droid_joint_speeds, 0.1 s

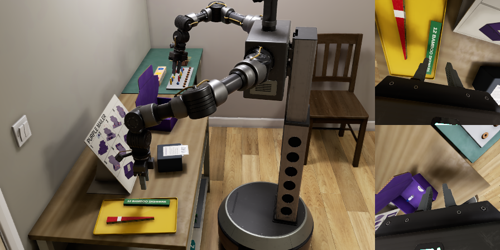R joints 100 37 -102 95 -71 3 -1, 589 -248 196, 17 14 -98, -47 -86 -20, 26. L joints 98 70 -119 73 -70 9 -76, 446 646 97, 1 -1 -100, 18 -98 1, 42. Torso joints 744. Base. Camera -65 1679 1015, 26 -82 -50, -96 -27 -5

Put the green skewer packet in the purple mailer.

[0.00, 0.02, 0.00, 0.04, 0.00, -0.01, 0.01, 0.77, -0.28, -0.07, -0.02, -0.20, 0.27, 0.08, -0.06, 0.62, 0.001, 0.000, 0.000, 0.00]
